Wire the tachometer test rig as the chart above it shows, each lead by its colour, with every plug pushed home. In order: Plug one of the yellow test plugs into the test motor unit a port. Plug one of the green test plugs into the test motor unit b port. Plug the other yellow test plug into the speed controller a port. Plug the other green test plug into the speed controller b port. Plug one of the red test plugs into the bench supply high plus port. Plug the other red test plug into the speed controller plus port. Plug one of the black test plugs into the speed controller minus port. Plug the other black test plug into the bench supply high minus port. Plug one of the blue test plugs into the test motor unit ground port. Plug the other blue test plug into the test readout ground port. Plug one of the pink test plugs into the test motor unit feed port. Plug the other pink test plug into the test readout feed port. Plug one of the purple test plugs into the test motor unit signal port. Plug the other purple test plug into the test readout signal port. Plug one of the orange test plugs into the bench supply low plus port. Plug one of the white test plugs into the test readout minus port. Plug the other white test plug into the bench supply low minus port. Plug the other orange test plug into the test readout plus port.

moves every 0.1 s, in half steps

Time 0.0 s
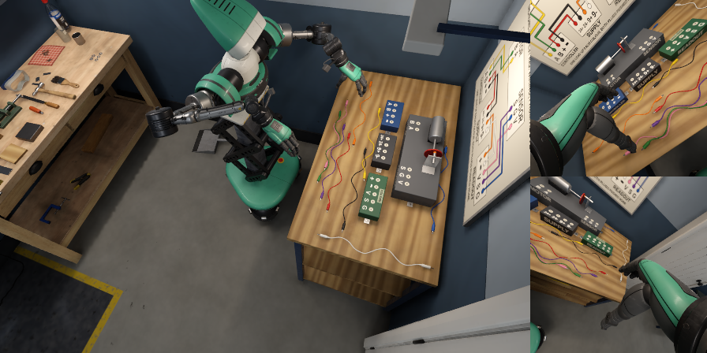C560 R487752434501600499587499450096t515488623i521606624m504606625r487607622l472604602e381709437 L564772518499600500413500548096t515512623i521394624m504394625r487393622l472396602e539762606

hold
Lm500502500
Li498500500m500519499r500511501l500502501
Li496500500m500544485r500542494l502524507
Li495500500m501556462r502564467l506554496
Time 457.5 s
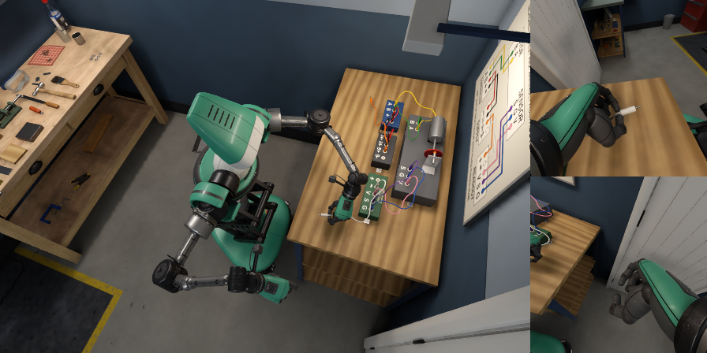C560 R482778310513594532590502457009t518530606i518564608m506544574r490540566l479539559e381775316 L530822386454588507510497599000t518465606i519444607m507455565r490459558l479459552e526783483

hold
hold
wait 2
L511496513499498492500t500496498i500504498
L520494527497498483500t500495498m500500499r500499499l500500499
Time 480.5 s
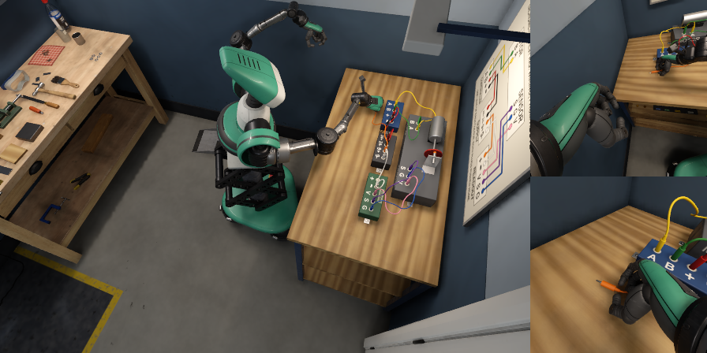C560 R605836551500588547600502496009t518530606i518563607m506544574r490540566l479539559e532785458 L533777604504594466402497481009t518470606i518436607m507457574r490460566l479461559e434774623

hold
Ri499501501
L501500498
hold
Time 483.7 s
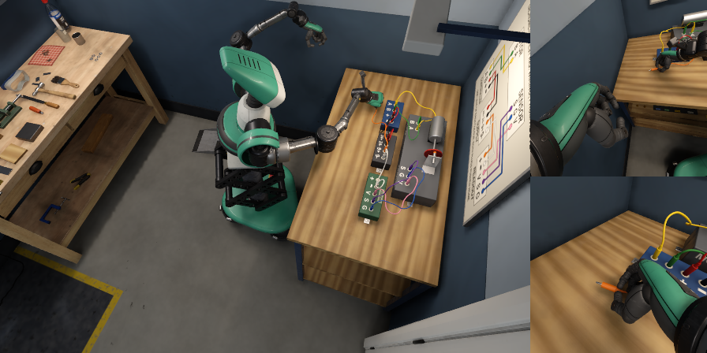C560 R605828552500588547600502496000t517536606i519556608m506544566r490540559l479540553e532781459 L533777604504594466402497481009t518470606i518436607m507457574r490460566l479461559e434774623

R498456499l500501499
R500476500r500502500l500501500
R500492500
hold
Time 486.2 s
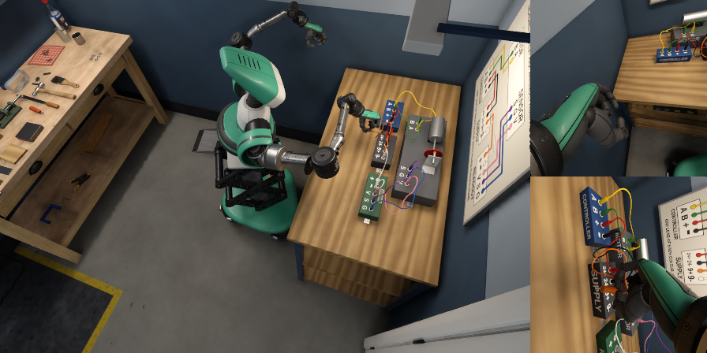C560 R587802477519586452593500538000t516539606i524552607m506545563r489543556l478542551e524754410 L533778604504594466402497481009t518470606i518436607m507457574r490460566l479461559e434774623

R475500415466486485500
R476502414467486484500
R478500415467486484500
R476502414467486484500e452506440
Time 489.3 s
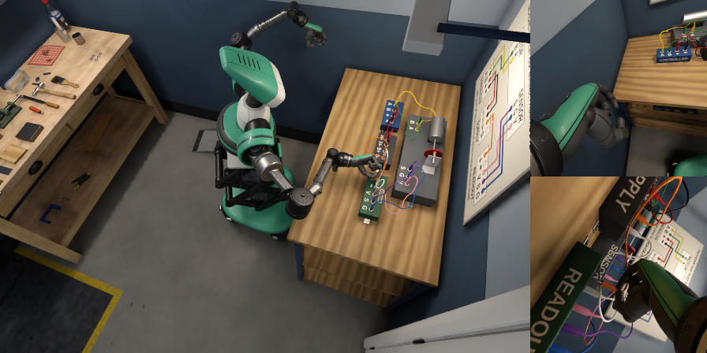C560 R588808424561512422579499562000t516538607i519553608m506545563r490543556l478542551e499771379 L533778604504594466402497481009t518470606i518436607m507457574r490460566l479461559e434774623

hold
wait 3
R505502494
R511504488
R517504487
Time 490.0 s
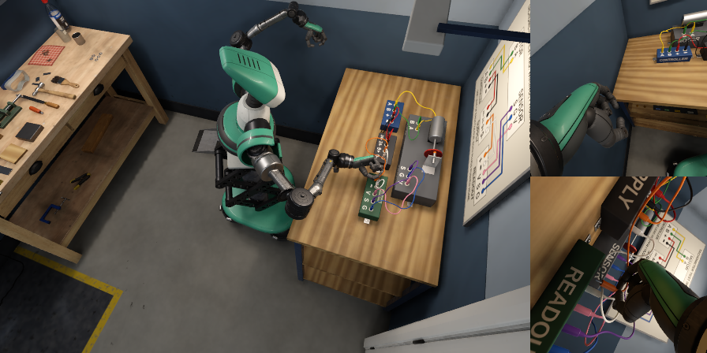C560 R590809423561512422579499561000t516538607i519553608m506545563r490543556l478542551e499771378 L533778604504594466402497481009t518470606i518436607m507457574r490460566l479461559e434774623

R519502491
R518500493
R518500493
R518500493
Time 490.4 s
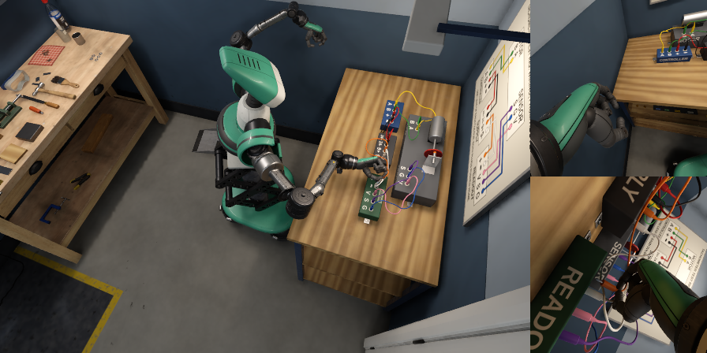C560 R594809421561512422579499561000t516538607i519553608m506545563r490543556l478542551e499771379 L533778604504594466402497481009t518470606i518436607m507457574r490460566l479461559e434774623

R515500496
R510500507
R504500515
R499500519
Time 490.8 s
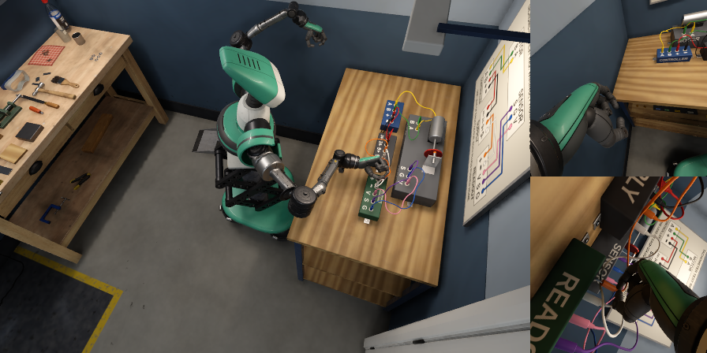C560 R595809423561512422579499561000t516538607i519553608m506545563r490543556l478542551e501771380 L533778604504594466402497481009t518470606i518436607m507457574r490460566l479461559e434774623

R497498515
R496500509
R498502503
R497506500
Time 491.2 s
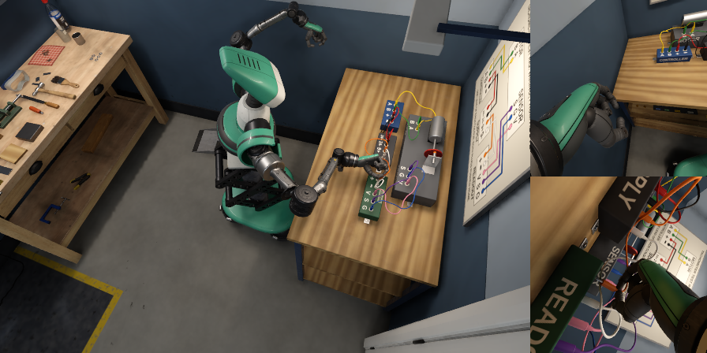C560 R595810424561512422579499562000t516538607i519553608m506545563r490543556l478542551e503771381 L533778604504594466402497481009t518470606i518436607m507457574r490460566l479461559e434774623

R497510500
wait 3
Rt502507496i501494496
Rt502508496i501493496
Rt502509495i501492495
Rt503510494i502491494
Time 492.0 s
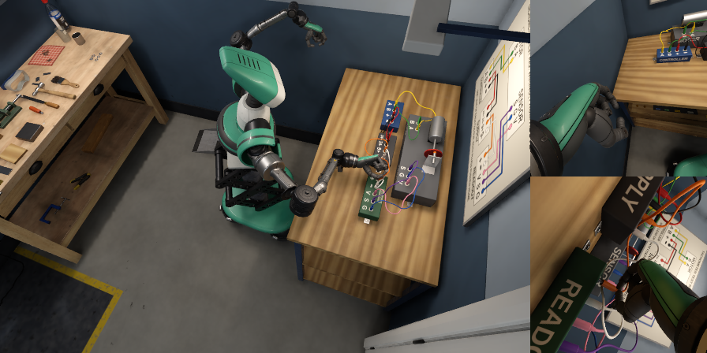C560 R594811425561512422579499562000t516538607i519553608m506545563r490543556l478542551e503771381 L533778604504594466402497481009t518470606i518436607m507457574r490460566l479461559e434774623

Rt502507497i501494497
Rt502506497
R495502504
R488502506
R485502507t502507496i501494496
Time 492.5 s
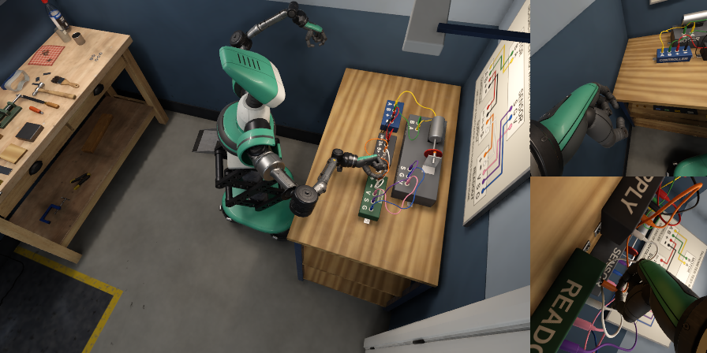C560 R593811425561512422579499562000t516538607i519553609m506545563r490543556l478542551e503771381 L533778604504594466402497481009t518470606i518436607m507457574r490460566l479461559e434774623

R488506506502502501500t503508495i502493495
R492510504505502504500t503509495i502491494
R496516502507500508500t503510495
R498522499510498510500t503511494i501489493
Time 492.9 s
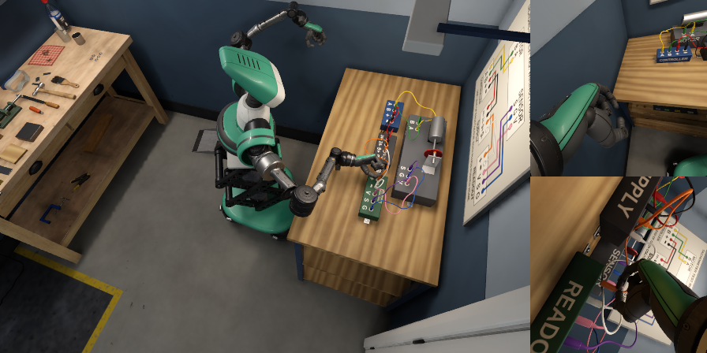C560 R592812426560516422579499561000t515538607i520553609m506545563r490543556l478542551e503772381 L533778604504594466402497481009t518470606i518436607m507457574r490460566l479461559e434774623

R498522499512500511500t503512493i501488492
R498526499513500512500t504512493
R500530500515500513500
R498536499514500515500e498496499 L503500500
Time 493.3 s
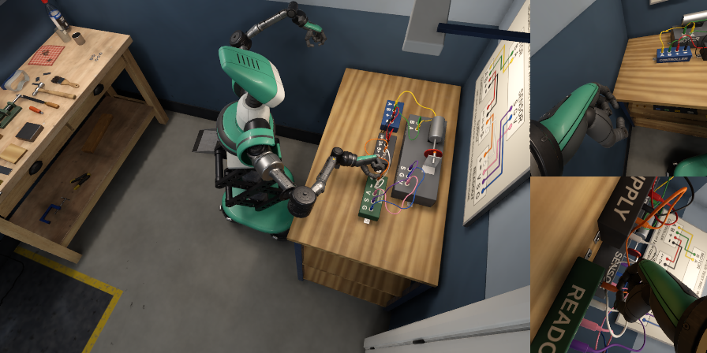C560 R592813426560525424579498561000t514539607i519553609m506545563r490543556l478542551e501771380 L533778604504594466402497481009t518470606i518436607m507457574r490460566l479461559e434774623

R497542498512500514500
R500536497509500511500
R500534497
R500518497
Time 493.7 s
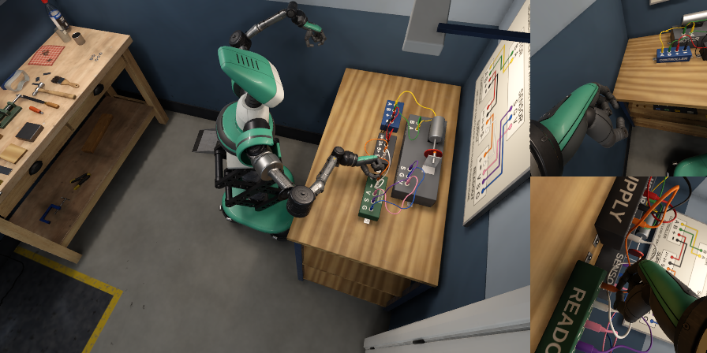C560 R591815426558533426579497561000t514539607i519554609m506545563r490543556l478542551e501770380 L532778604504594466402498481009t518470606i518436607m507457574r490460566l479461559e434774623

R500502497
R500500497499498504500
hold
hold
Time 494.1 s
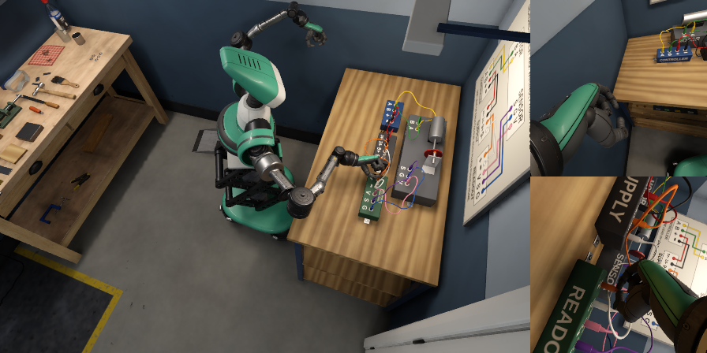C560 R591814426558535426579500562000t515538607i519554609m506545563r490543556l478542551e500770379 L533778604504594466402497481009t518470606i518436607m507457574r490460566l479461559e434774623

hold
R500500500
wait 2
Rt504511494i502489493m500500501r500500501l500500501
Rt503504497i500496496m500499505r500500503l501499503
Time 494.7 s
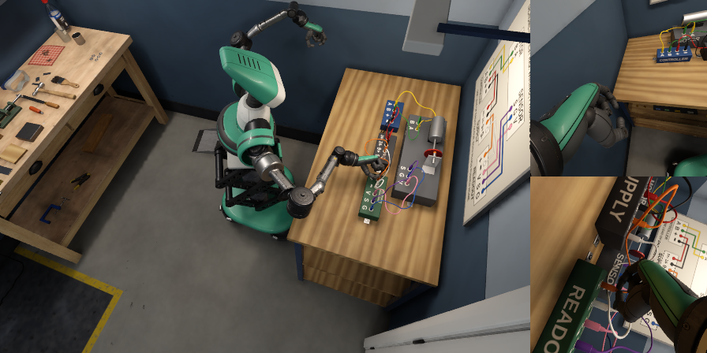C560 R591814426558535426579500561000t515538607i519553609m506545563r490543556l478542551e500770379 L533778604504594466402497481009t518470606i518436607m507457574r490460566l479461559e434774623

Rt503497499i500505498m500498508r500498508l501498507
Rt502494500i499508499m500500507r500497508l501498504
Rt502494501i499508500m500500504r500498506l501499506
Ri499505501m500500502r500499503l501499503
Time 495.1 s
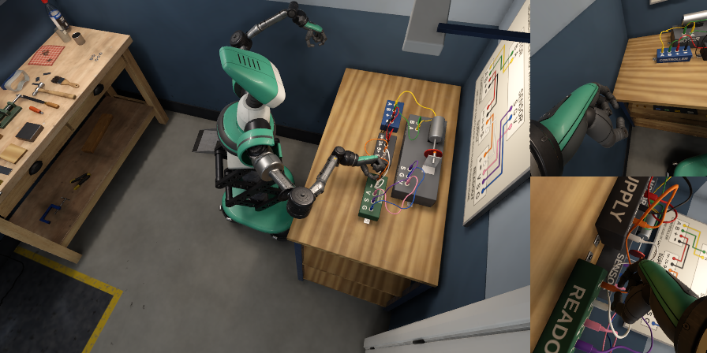C560 R591815426558535426579500561003t517534606i518560608m506544571r490540564l478539557e500770379 L533778604504594466402497481009t518470606i518436607m507457574r490460566l479461559e434774623

Rt501499500i500501500m500500502r500500502
Rm500500502l500500501
R496496505m500500502
R489492515t499500500m500500502
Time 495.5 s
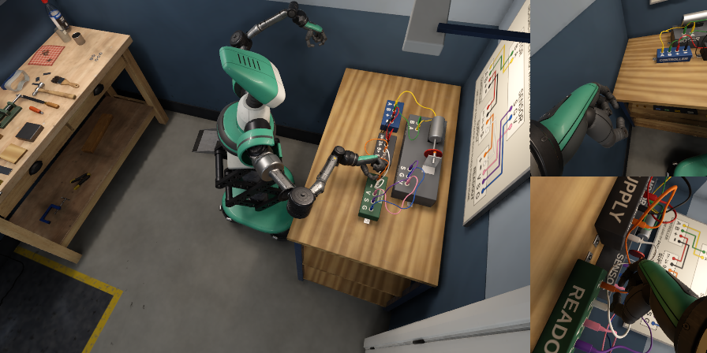C560 R591814427558535426579500561005t518533606i518562608m506543573r490540566l478539559e500770379 L533778604504594466402497481009t518470606i518436607m507457574r490460566l479461559e434774623

R478484526
R470474538
R465462541502502501500t500497500i499502500
R461452536506504505500
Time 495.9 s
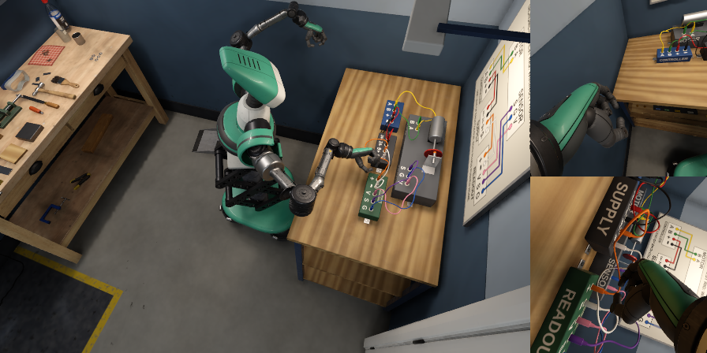C560 R584808434557536426579500561007t517531607i518563608m506543574r490540566l478539559e502769381 L533778604504594466402497481009t518470606i518436607m507457574r490460566l479461559e434774623

R458444524511506508500t500495500i499505500e496474499
R458438507517510515500t499490501i499510500
R459434492521512518500t498487502i498514500
R462434485526514519500t498487502i498512501
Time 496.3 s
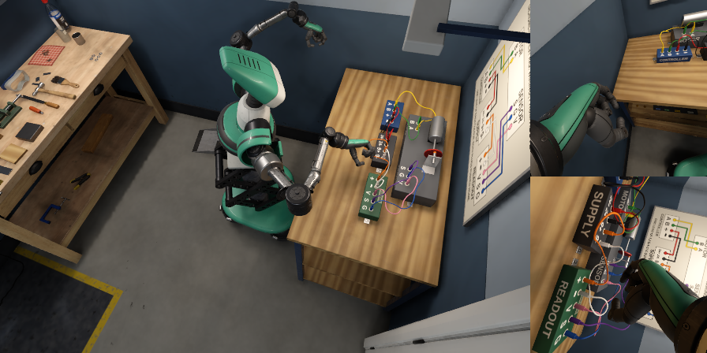C560 R575795435547551428583500555024t516520608i516574608m506543574r490540566l478539559e499764379 L533778604504594466402497481009t518470606i518436607m507457574r490460566l479461559e434774623

R461434482527514517500
R461432482527514517500
R463434483527514517500
R463436483528514516500
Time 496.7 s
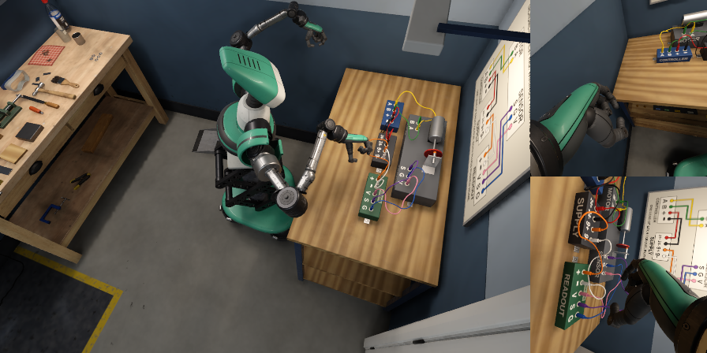C560 R567782432533570437588500547032t515514609i516579609m506543574r490540566l478539559e492762376 L533778604504594466402497481009t518470606i518436607m507457574r490460566l479461559e434774623

R467444484525512513500
R475456487519510511500
R483472493512506507500
R492486497
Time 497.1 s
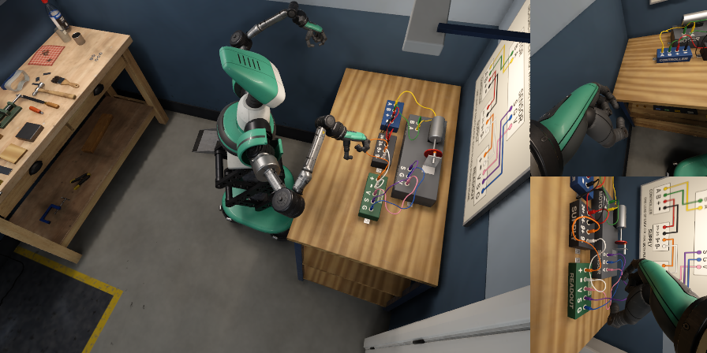C560 R562775430525579445591500542032t515514609i516579609m506543574r490540566l478539559e489761375 L533778604504594466402497481009t518470606i518436607m507457574r490460566l479461559e434774623

R498496499502502501500
hold
hold
hold
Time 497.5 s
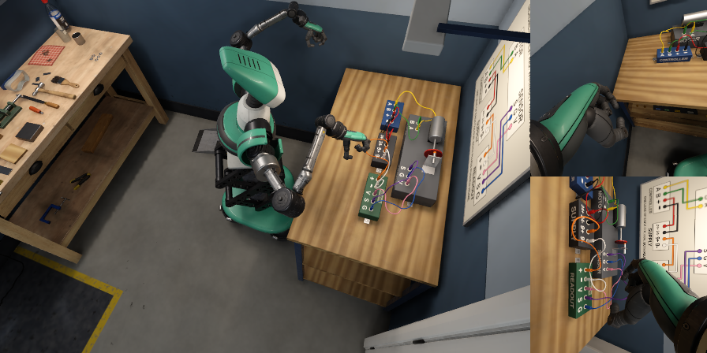C560 R562774429524580445591501541032t515514609i516579609m506543574r490540566l478539559e489760375 L533778604504594466402497481009t518470606i518436607m507457574r490460566l479461559e434774623

hold
hold
hold
hold
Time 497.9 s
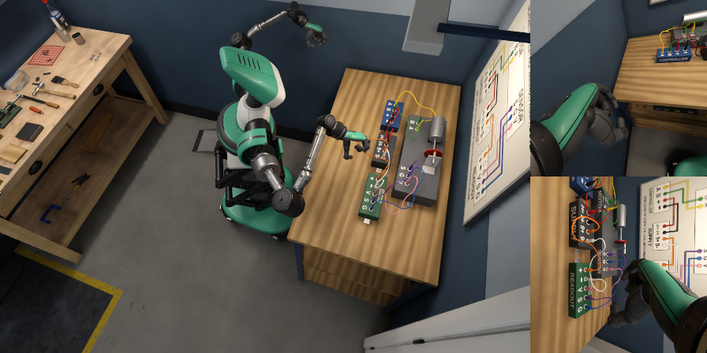C560 R562774429524580444591501541032t515514609i516579609m506543574r490540566l478539559e489760375 L533778604504594466402497481009t518470606i518436607m507457574r490460566l479461559e434774623

R500500500
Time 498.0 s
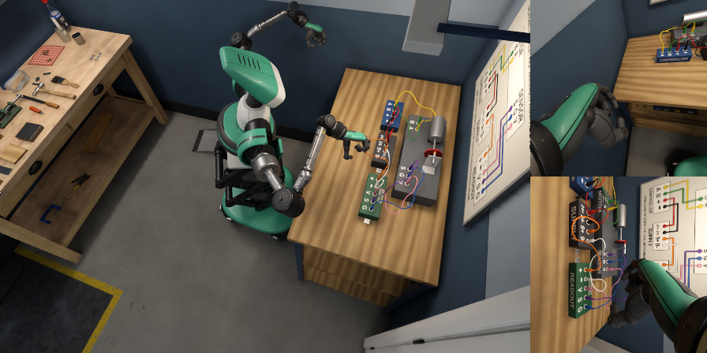C560 R562774429524580444591501541032t515514609i516579609m506543574r490540566l478539559e489760375 L533778604504594466402497481009t518470606i518436607m507457574r490460566l479461559e434774623

done
